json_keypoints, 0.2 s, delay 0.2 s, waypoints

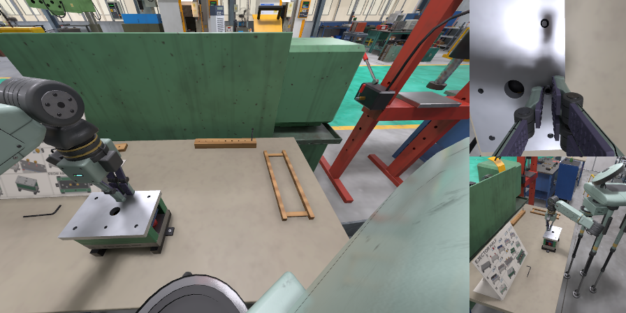R 590 60 156, 0 0 -100, 81 -59 0, 9. Base. Camera 225 -48 504, 61 -42 -67, -57 -82 0
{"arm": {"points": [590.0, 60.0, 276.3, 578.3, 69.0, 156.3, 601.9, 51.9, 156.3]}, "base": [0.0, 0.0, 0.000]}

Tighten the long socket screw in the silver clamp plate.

{"arm": {"points": [587.1, 65.0, 276.2, 587.0, 79.1, 156.3, 587.1, 52.4, 156.1]}}
